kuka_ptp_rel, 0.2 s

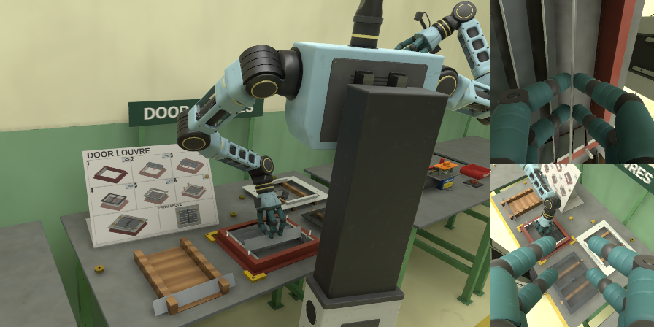R joints 7 72 44 115 133 -105 60, 325 -309 617, 20 73 -65, 96 -27 -1, 30, tips 19 -23 131, 19 23 131, -19 23 131, -19 -23 131. L joints 41 33 -94 91 78 -69 77, 230 85 53, -49 -15 -86, -80 -30 51, 0, tips 18 7 131, 19 -7 131, -19 -7 131, -19 6 131. Torso joints 893. Base. Camera -759 504 685, 90 -27 -35, -26 -96 9

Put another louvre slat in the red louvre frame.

R: PTP_REL {A1 -0.06, A2 -0.12, A3 0.01, A4 0.08, A5 -0.09, A6 -0.01, A7 -0.02}
R: GRIP(30.2)
L: PTP_REL {A1 0.80, A2 0.54, A3 -3.89, A4 5.86, A5 -11.40, A6 1.71, A7 10.85}
L: SET_ring({ring_x 0.0, ring_y 1.1, ring_z 0.4})
